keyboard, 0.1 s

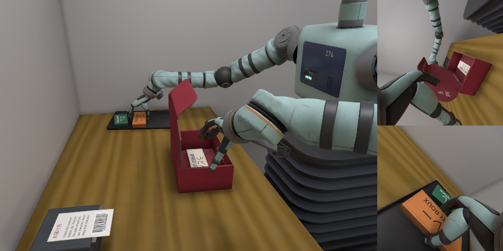R -222 465 1125, 0 100 0, -99 0 -11, 52, tips 13 6 105, 18 70 105, 3 71 105. L 45 292 522, -46 87 19, 10 27 -96, 81, tips 13 11 103, 18 -89 104, 3 -90 105. Base. Camera 481, 0 40 91, 100 0 0

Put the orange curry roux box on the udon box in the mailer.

R> r6 x15
